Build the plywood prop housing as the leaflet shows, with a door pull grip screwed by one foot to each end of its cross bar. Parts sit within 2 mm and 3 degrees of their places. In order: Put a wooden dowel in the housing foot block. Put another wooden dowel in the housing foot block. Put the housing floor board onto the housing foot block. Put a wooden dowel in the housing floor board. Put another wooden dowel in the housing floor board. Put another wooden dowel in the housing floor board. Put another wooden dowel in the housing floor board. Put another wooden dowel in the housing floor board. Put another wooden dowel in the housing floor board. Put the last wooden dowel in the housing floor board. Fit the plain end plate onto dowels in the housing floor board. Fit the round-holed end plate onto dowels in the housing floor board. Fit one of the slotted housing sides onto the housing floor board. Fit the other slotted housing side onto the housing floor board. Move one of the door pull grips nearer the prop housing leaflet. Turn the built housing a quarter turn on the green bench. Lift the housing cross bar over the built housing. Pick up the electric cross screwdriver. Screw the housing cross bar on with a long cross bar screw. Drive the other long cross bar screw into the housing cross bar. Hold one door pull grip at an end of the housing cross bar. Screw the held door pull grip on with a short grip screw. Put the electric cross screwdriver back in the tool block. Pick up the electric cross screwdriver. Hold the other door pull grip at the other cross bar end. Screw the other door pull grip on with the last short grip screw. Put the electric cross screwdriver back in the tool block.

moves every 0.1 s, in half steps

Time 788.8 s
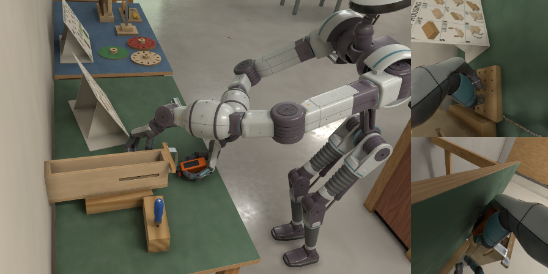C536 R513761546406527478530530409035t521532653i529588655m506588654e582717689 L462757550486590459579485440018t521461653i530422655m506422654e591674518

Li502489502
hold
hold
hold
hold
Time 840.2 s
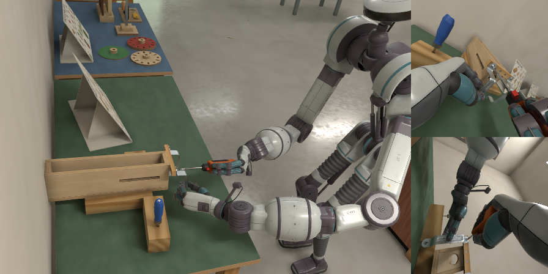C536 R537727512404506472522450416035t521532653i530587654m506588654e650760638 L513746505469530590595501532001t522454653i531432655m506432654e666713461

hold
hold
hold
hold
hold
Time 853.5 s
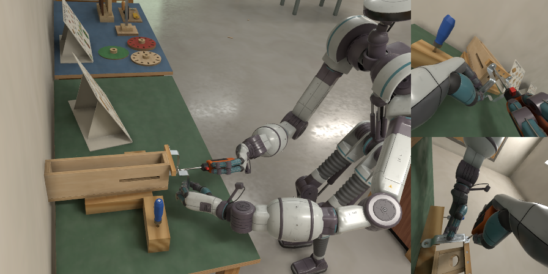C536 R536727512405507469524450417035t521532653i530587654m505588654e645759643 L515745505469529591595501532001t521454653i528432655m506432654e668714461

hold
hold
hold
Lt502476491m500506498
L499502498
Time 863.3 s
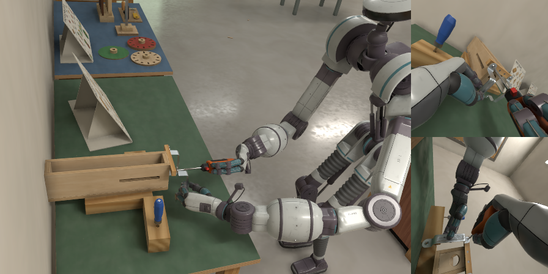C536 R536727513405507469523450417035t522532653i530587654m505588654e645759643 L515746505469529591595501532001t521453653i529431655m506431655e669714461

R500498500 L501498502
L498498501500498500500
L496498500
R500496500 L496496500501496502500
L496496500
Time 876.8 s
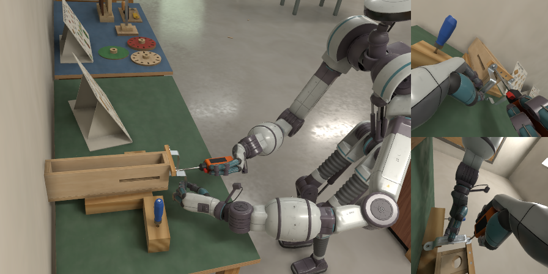C536 R534728512407508464527449418034t506533651i531582654m509592654e640757646 L512746504467529590594502534002t521454653i531433655m505432654e667715462

R470502497 L496502500
hold
hold
Lt505476491i498517493
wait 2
R495500504
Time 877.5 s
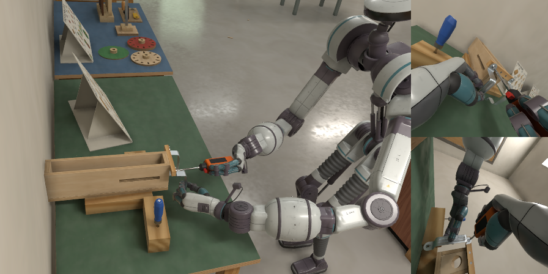C536 R534728512407508464527449418034t506533651i531582654m509592654e640757646 L512746504467529590594502534002t522454653i531433655m505432654e667715462

R517498512
R525500510
R527500509t509538487i498476492m499486496
R525494506497500499500
R520496506t504539486
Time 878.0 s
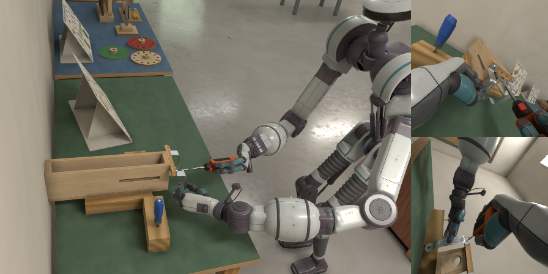C536 R540728515407508465526447419035t515531652i530585655m506590654e645759648 L512746504467529590594502534002t521455653i531433655m505432654e666715462

R512498503
Rt504538487
hold
Rt504538487m501487496
hold
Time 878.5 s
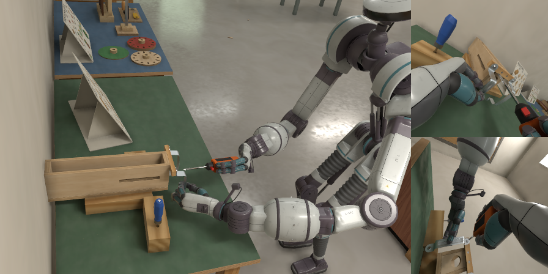C536 R541728515407508465526447419035t513531652i530585654m506590654e647760648 L512746504467529590594501534002t521455653i531433655m505432654e667715462

Rt503538487
hold
R497498504
R495498509t504537487
R491498518 L503498501
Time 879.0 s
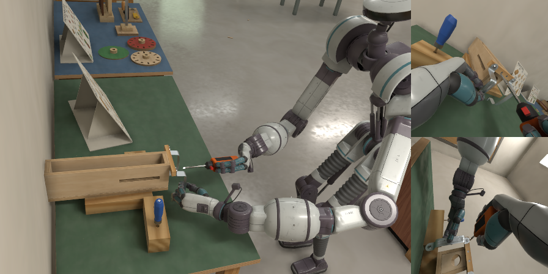C536 R540728516407508465526447419035t509532651i530584654m507591655e646759648 L512746504467529590594501534002t522455653i531433655m505432654e667715462

R487498524
R482500527503500501500
R479500526t505536488i500477492 L503500501
R479500521
R482500518
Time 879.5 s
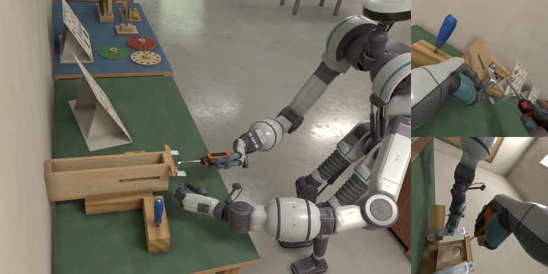C536 R535729522407508465526448419034t508533651i531583654m508592655e642758654 L512746505467529590594501534002t522455653i531433655m505432654e667715462

R486498513
R491498509
hold
hold
hold
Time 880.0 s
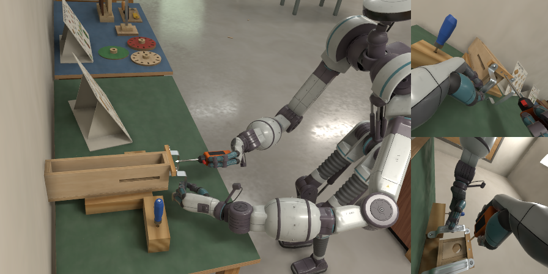C536 R533729523407508465526448419034t507533651i531583654m508592655e641758656 L512746505467529590594501534002t522455653i531433655m505432654e667715462

Rt505536488i498478492
hold
hold
hold
hold
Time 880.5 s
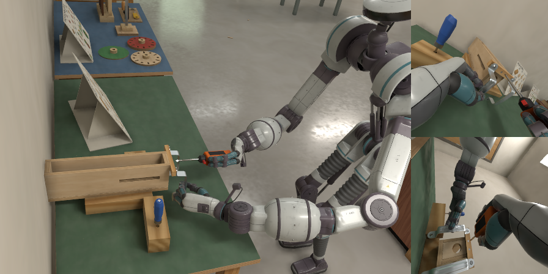C536 R533729523407508465526448419034t506533651i530583654m507592655e641758656 L512746504467529590594501534002t522455653i531433655m505432654e667715462

R498498501
hold
hold
R500500500t505535488m500484496
hold
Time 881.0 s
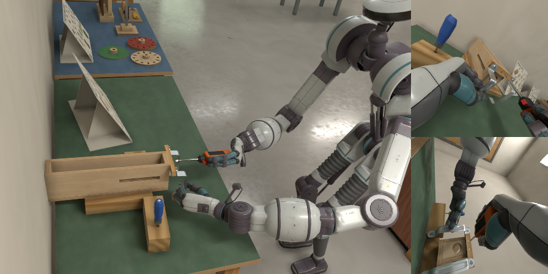C536 R533729523407508465526448419034t506533651i530583654m508592655e641758656 L512746505467529590594501534002t522455653i531433655m505432654e667715462

hold
R499498498
R496498497501500497500
R496498495502500495500
R494498496
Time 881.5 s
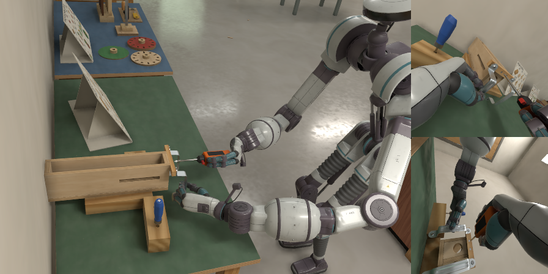C536 R532729523407510465525448418034t504533650i530583654m508592655e639757656 L512746504467529590594501534002t522455653i531433655m505432654e667715462

R496498497501500497500
R498498496501500497500 Li498518492
hold
R500498500
hold
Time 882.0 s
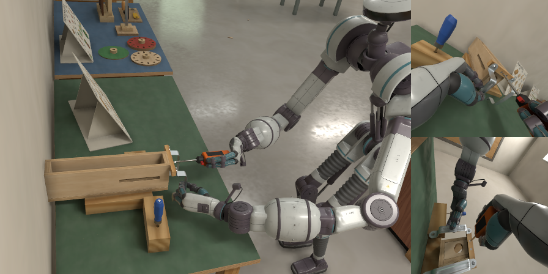C536 R532729522407512465524448418034t504533650i530583654m508592655e638756656 L512746504467529590594501534002t522455653i531433655m505432654e667715462

hold
Rt508534489
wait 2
R499500498
R498502496
R498500496
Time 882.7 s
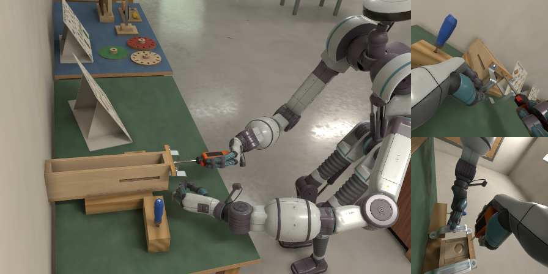C536 R531729522407512465524448418034t505533650i530583654m508592655e638756656 L512746504467529590594501534002t522455653i531433655m505432654e667715462

R496498497
R495498498
R493500499
R493500499
R490498498
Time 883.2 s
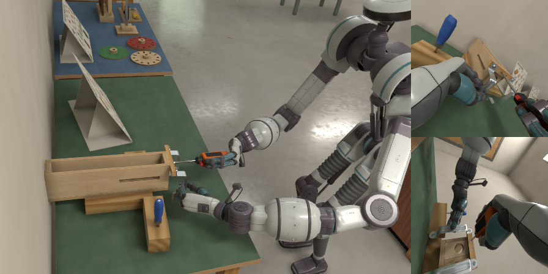C536 R531729521407511465524448418034t504533650i530583654m508592655e637756655 L512746504467529590594501534002t522454653i531433655m505432654e667715462

hold
hold
R490500498
Rt509535489
hold
hold
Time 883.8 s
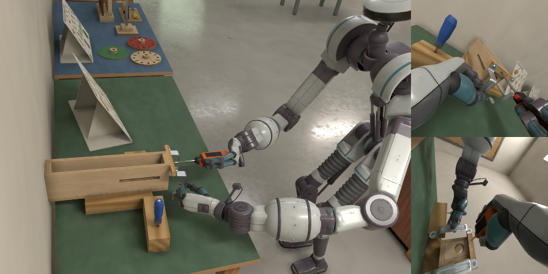C536 R530729521407511465525448418033t503533650i530582654m509593655e637756655 L512746504467529590594501534002t522454653i531433655m505432654e667715462

hold
R488500497t512534490i499480493
R483500497
R479500497t521536489m498483495
hold
R476502496
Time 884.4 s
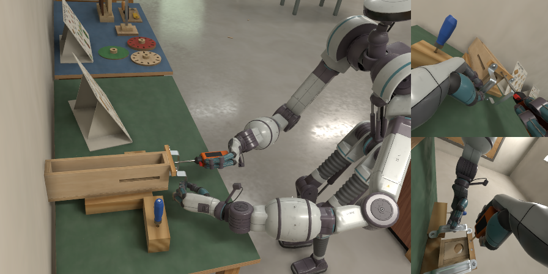C536 R530729521407511465525449418033t504533650i531582654m508592655e637756654 L513746504467529590594502534002t522454653i531433655m505432654e667715462

R474502497496498497500
hold
hold
hold
hold
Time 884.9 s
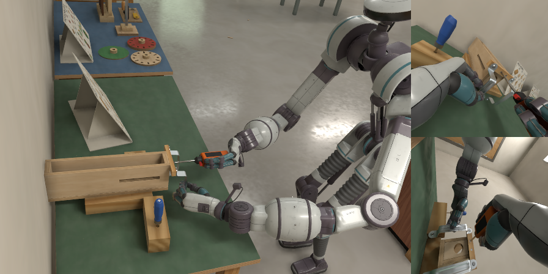C536 R530729521407511465525449418034t504533650i531581654m508592654e636756655 L513746505467529590594502534002t522454653i531433655m505432654e667715462

hold
hold
hold
R471502496
hold
hold
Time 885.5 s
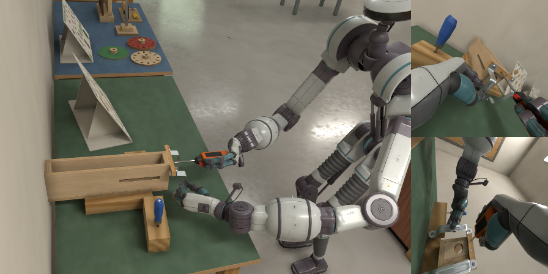C536 R530729521407511465525449418033t504533650i531581654m508592654e636756655 L513746504467529590594502534002t522454653i531433655m505432654e667715462

hold
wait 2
R497502504
R519500513
R528500511496498495500
R531498509t509538487i499477492m499487496
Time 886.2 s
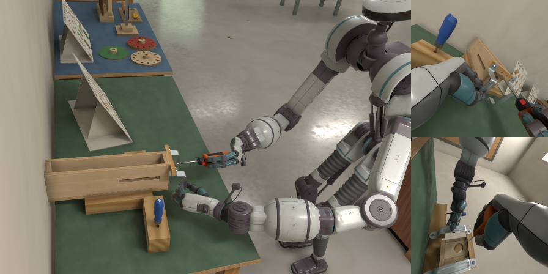C536 R533729523407512464524447419035t515531652i531585654m507589654e639757657 L512746505467529590594501534002t522454653i531433655m505432654e667715462

R528496507
R522496505t505539487i499476492m500488497
R512498503 L500500500
Rt504539487
hold
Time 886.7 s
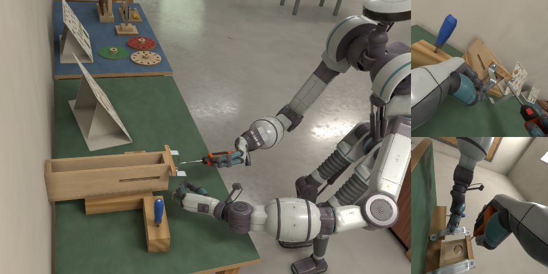C536 R537729524407512464524447419035t512531652i531584654m507590655e642758658 L512746505467529590594501534002t522454653i531433655m505432654e667715462

R500496500t504538487
hold
Rt504538487i499477492
Lt503481493i498514494m501506497
R499498503 Lt501494498i499505498m501502499
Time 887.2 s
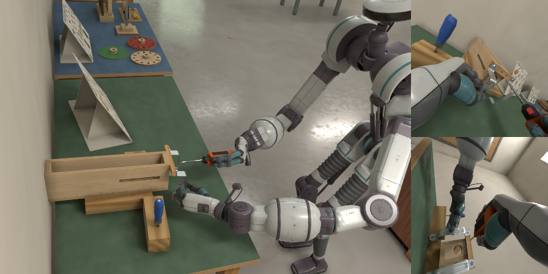C536 R537729524407512464525447419035t510532651i531584654m507591655e642758658 L512746505467529590594501534002t522454653i531433655m505432654e667715462

R496498506t504537487 Lt500501500i500499500m500499500
R494498510
R490500511 Lm499499500
R487500515501502502500 Lt500501500i500499500m500499500
R484500517 Lt500503500i500497500m500497500
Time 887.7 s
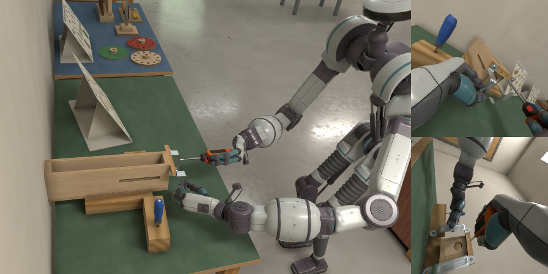C536 R535729527407511465524447419035t508532651i531583654m507591655e641758660 L512746505467529590594501534007t522457653i531430655m505430655e667715462

R481500516502500499500t505536488m501485496 Lt500507500i500491500m500493500
R478498515502500499500 Lm500493500
R483498510 Lt500503500i499495500m501495500
R487500506 Lt500499500
R493500503 Lm501500500
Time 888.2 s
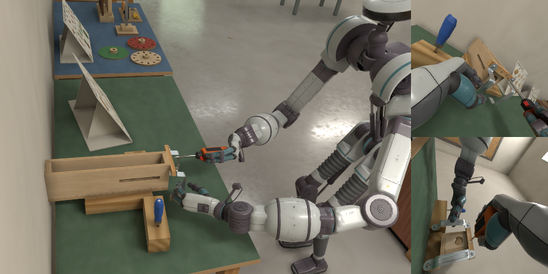C536 R531729529407512465524448418034t507532651i531583654m508591655e638756663 L512746505467529590594501534019t522462653i530423655m506422655e667715462

Rt505536488i499479493
R499498503
hold
hold
hold
hold
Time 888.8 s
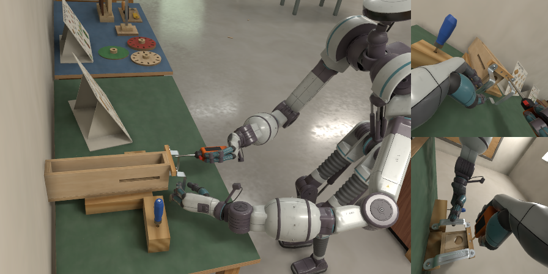C536 R530729530407512465524448418034t505533650i531582654m508592655e637756663 L512746505467529590594501534018t522461653i530423655m506422655e667715462

R500500500
R497500499
R496500497
R495498498
R495498498
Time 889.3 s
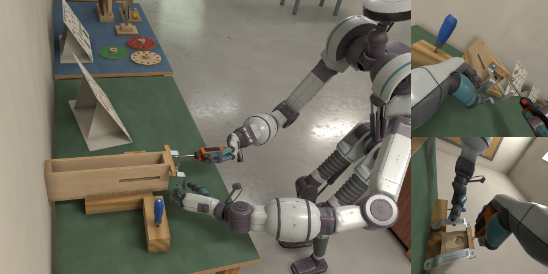C536 R529730529407512465524448418034t505533650i531582654m508592655e637756662 L512746505467529590594501534018t522461653i530423655m506422655e667715462

R493498499
R492498497
R490498498
hold
hold
hold
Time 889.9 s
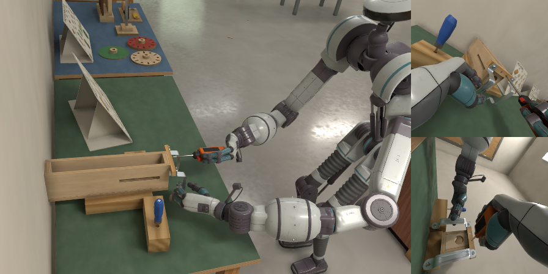C536 R528729529407512465525448418033t504533650i531582654m509592655e636755662 L513746505467529590594502534018t522461653i530423655m506422655e667715462

R491500500
R486500498
R480500496
R478500495
Rt522536490i498481493m497483495
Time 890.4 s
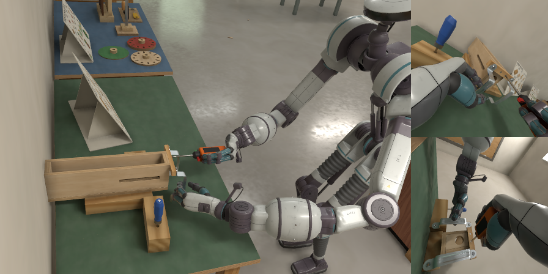C536 R528730528407512465525448418031t498534649i531579653m510593655e635755662 L513746505467529590594502534018t522461653i530423655m506422655e667715462

R476498496
R474498497
R471500496
R471502496
hold
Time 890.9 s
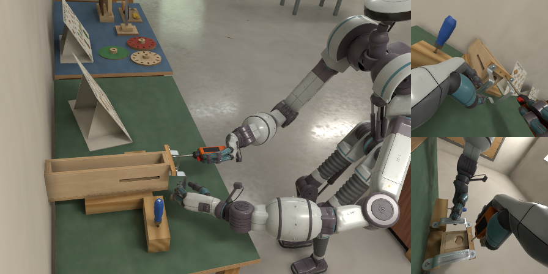C536 R528729528407511465525449417032t501533649i531580654m509593655e635755662 L513745505467529590594502534018t522461653i530423655m506422655e667715462

hold
hold
hold
hold
R495500503
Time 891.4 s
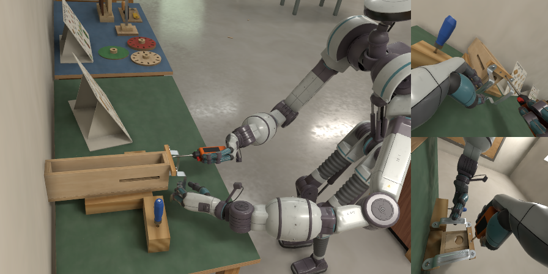C536 R528729528407511465525449417032t501533649i531580654m509593655e635755662 L513745505467529590594502534018t522461653i530423655m506422655e667715462

R518498509
R533500513
R544498512t511538487i499477492m500486496
R544496512497500499500t507538487i499476492
R536494510t505538487
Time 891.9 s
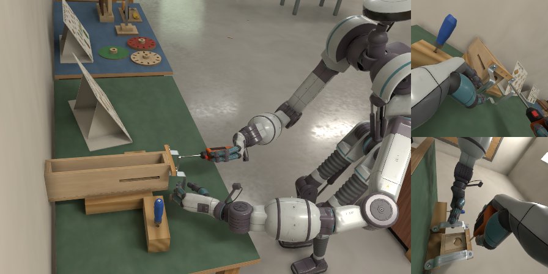C536 R537729532407512465524447418035t513531652i530584654m507590655e642758665 L512746505467529590594502534018t522461653i530423655m506422655e667715462

R520498504
R505498502t505538487
hold
Rt504538487
hold
